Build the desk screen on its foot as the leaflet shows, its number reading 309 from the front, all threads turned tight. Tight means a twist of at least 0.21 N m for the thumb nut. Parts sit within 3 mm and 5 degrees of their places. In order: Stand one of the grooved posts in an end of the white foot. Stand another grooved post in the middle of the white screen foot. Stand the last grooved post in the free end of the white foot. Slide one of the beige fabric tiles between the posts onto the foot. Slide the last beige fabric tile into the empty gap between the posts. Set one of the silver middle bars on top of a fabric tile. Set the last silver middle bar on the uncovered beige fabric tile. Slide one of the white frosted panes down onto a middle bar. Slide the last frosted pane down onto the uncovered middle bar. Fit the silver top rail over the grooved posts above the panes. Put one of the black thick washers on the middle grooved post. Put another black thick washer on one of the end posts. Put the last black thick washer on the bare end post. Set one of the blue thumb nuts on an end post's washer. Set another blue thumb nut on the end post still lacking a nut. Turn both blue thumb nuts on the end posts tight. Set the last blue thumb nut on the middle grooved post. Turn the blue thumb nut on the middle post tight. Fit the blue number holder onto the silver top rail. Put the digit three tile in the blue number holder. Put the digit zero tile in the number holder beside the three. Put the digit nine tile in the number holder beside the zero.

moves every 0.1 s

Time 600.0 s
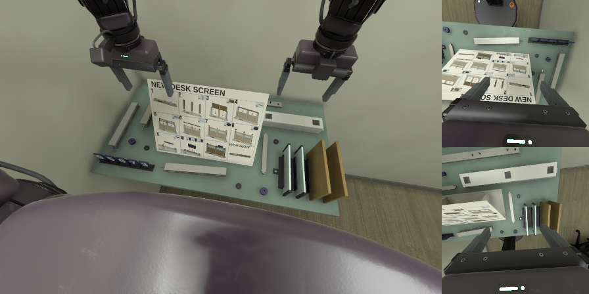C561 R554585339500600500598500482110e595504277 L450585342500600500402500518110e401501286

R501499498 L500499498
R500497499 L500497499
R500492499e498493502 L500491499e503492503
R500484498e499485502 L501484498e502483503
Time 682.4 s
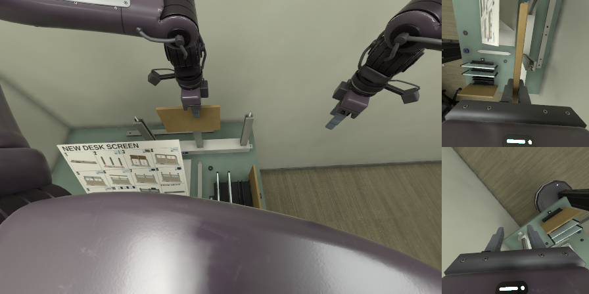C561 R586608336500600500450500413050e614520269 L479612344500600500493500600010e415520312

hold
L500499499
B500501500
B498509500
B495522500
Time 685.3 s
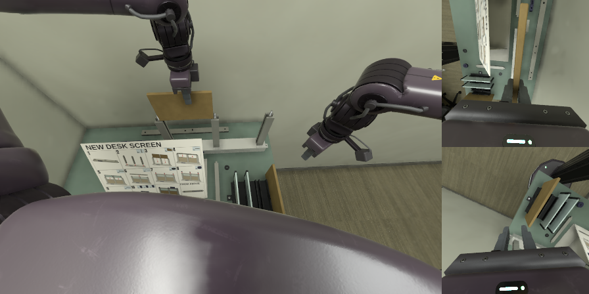C561 R571630314500600500416500446026e619531267 L473604352500600500493500600010e413518310

R476533464500521500500
R475533464500522500500e499527511 L499499498
R476532466500521500500e499531511
R480529469500519500500e497525511
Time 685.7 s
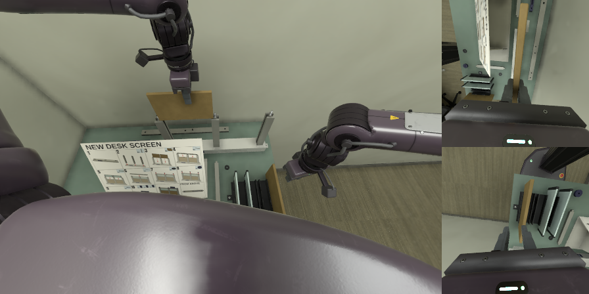C561 R562643301500600500404500472026e619541272 L473604352500600500493500600010e413518310

R483523475501515501500e494518512
R488516482501510501500
R493509489500506500500
R497503495
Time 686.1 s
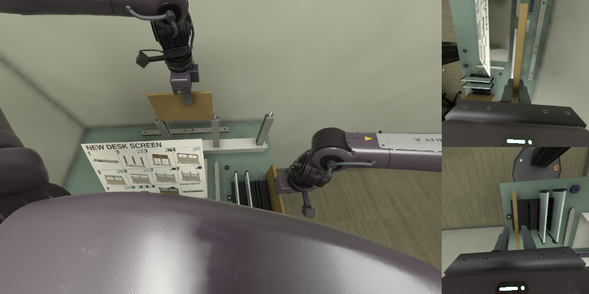C561 R555654291500600500400500493026e617547275 L473605352500600500493500600010e413518311

R499500498
hold
hold
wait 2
R500500500
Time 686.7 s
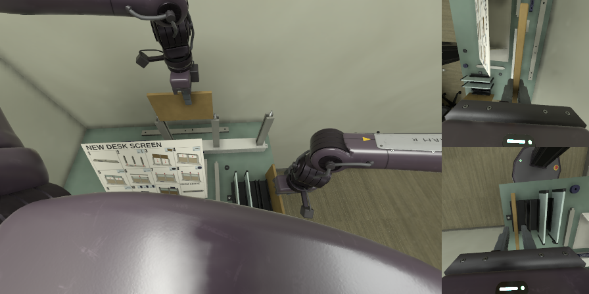C561 R555654291500600500400500493026e617548275 L473605352500600500493500600010e413518311

hold
hold
R500503499 L499499502
R500507499500501500500 L499499505
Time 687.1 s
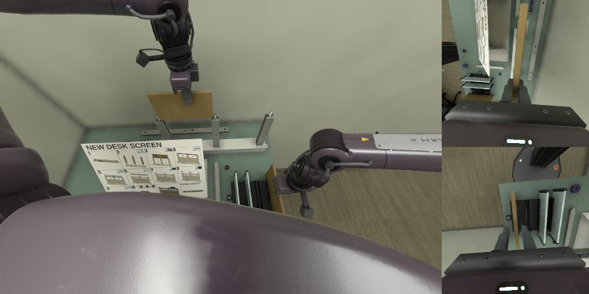C561 R555655291500600500400500494026e617548276 L473605353500600500493500600010e413518311

R500514499 L499502506499501501500
R499520499 L499505506
R499524499e497519503 L500508503
R500525498e499523499 L500509500
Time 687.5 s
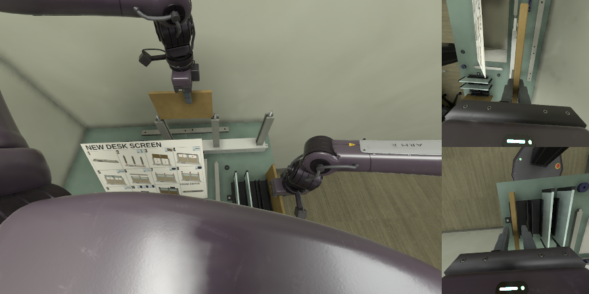C561 R555664291500600500400500494026e616553277 L472608355499600499494501600010e415519312

R500521498 L500511498
R500515499500500500474 L499515497
R499509499 L499523498
R499504499 L500529499e505511507
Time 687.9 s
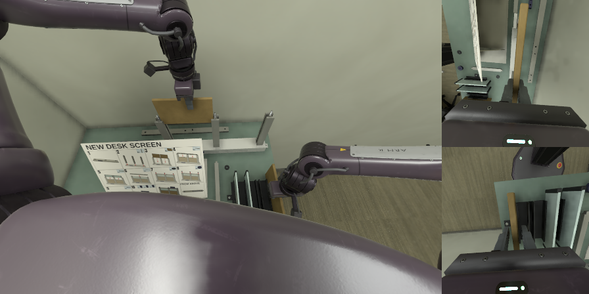C561 R555670291500600500400500494022e615559277 L472616355499600499494501600010e415522314

L499532499e506513508
L499533498e505515508
L500533498e506516508
L500532498e507517508
